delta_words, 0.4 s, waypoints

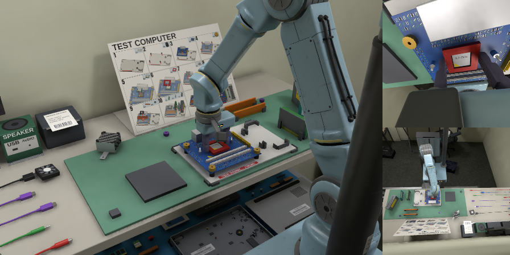R 34 575 884, -1 100 0, 86 1 51, 55. Base. Camera 625, -1 50 86, 100 2 0

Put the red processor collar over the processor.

R down 2 close 10
